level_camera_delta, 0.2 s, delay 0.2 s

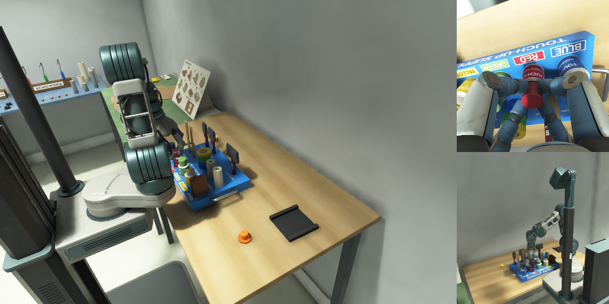R -260 565 929, 23 97 2, 51 -14 85, 25, tips 0 -22 155, 22 0 155, 0 23 156, -23 0 156. Base. Camera 676, -4 53 85, 100 8 0

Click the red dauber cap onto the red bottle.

R500504500500500500507t500497500i503500500m500504500r496500500 B500500500
